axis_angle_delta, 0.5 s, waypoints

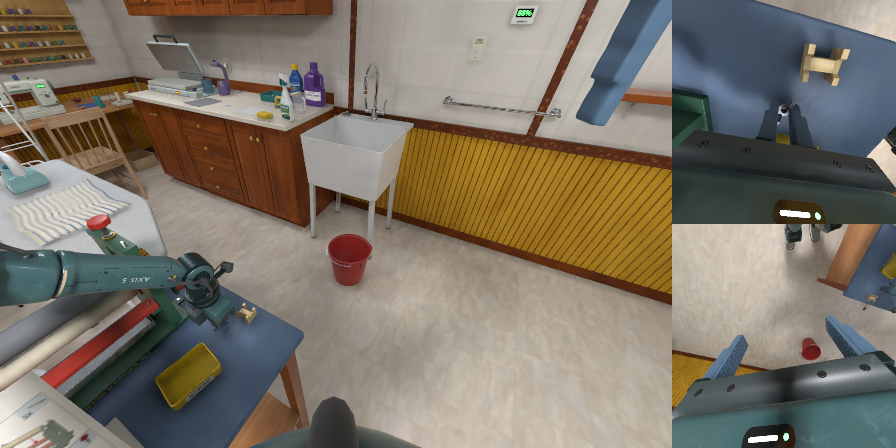R 325 -261 572, 0 0 -100, 0 100 0, 110. L 480 290 9, 0 1 -100, -51 -86 -1, 16. Base. Camera 115 -1 624, 79 -1 -62, -1 -100 0

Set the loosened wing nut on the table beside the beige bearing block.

right position: 0.0 0.0 0.0
left position: 0.1 0.0 -0.7; rotation: 0.06 0.96 0.26 0.4; gripper: 3.0
base: 0.0 0.0 0.0
